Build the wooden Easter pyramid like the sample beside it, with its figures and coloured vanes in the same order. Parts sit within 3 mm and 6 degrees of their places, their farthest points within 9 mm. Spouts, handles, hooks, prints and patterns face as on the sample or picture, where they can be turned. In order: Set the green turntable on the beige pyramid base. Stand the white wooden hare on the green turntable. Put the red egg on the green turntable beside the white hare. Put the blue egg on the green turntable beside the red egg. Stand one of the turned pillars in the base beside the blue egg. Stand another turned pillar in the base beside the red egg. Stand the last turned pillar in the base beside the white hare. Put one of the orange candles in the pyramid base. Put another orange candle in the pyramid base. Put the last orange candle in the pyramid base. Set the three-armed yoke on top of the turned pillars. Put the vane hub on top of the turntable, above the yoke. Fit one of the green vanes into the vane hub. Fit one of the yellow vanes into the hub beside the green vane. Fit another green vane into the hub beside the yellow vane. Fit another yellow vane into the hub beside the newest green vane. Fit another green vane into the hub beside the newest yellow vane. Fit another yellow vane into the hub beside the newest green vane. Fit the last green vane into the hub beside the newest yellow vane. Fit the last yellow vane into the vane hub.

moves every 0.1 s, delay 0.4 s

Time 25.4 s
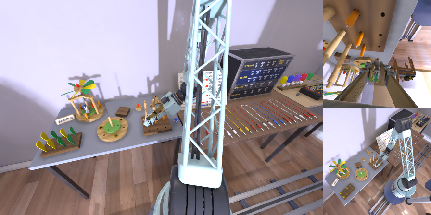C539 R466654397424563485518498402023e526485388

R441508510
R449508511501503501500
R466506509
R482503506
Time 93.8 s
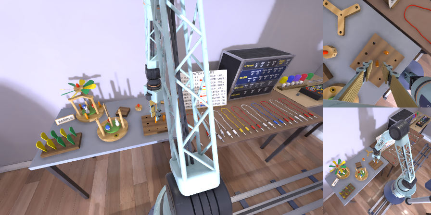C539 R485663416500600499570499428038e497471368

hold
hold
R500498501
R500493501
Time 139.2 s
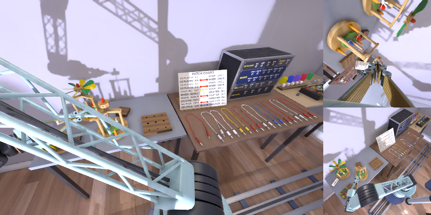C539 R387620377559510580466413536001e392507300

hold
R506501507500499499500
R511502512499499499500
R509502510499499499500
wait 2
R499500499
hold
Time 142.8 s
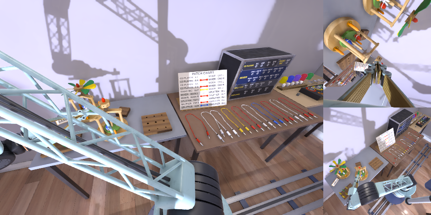C539 R390620380556510582465413535001e394505301

R488498483
R493498491
R500500501
R503501505
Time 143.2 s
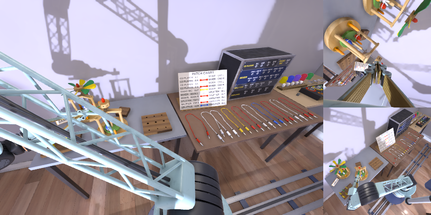C539 R389620377556511582465413535001e393506299

R504501506
R503500504
hold
hold
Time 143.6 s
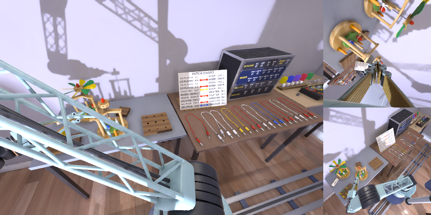C539 R386620374556510582465413535001e393506297

hold
hold
hold
hold
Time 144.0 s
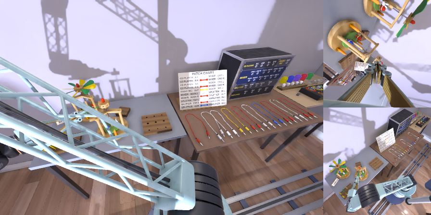C539 R388620376556510582465413535001e393506299

hold
R503500499500498500500
R505501500500496499500
R509501506
R510502513
R507502512
R503501504
R500500499
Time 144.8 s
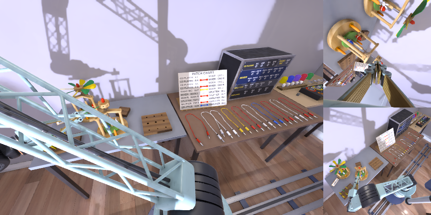C539 R389620376553510584463413534001e394505298

R499500498
hold
hold
hold
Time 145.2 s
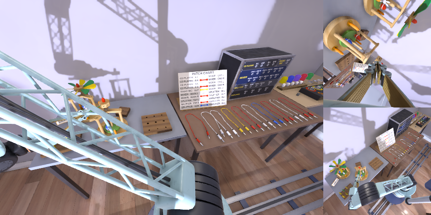C539 R391620379554510584463414534001e394504301

R502500499500497500500
R506500496500493500500
R512500493500487500500
R516499491500482501500
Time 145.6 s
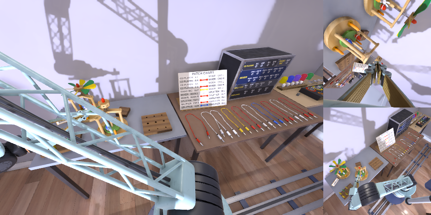C539 R391620379554510584463414534001e394505300

R519499491499480501500
R519500492499482500500
R515500495499488500500
R509500498500493500500
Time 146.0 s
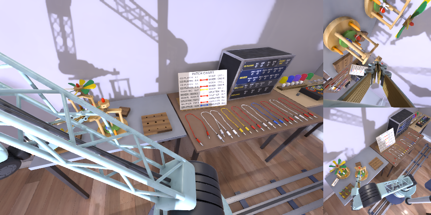C539 R394621377541509591458413527001e397500295

R504499500
hold
R500500500
hold
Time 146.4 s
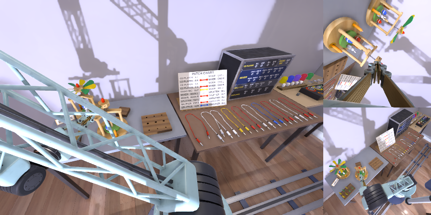C539 R401621374516510598453413516001e401495290

hold
hold
R499500504499502499500
R498500507499505499500
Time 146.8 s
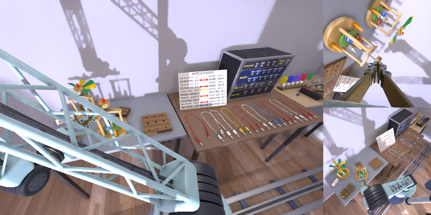C539 R402620374516510598453413516001e401495290

R498500507
hold
R500500499
R500500498
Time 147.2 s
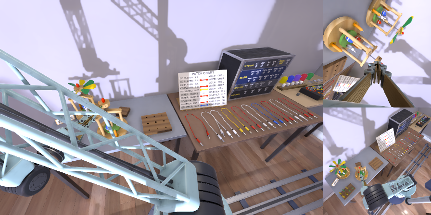C539 R402620375518510598453414518001e401495292

hold
hold
hold
R501500499500498500500
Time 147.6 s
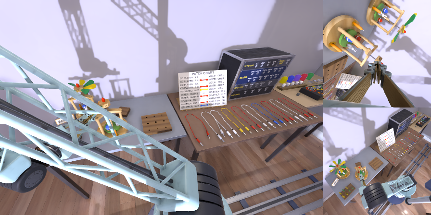C539 R401620376520510597453414519001e401495292

R503500499500497500500
R503500499500496501500
R503500500500497501500
hold
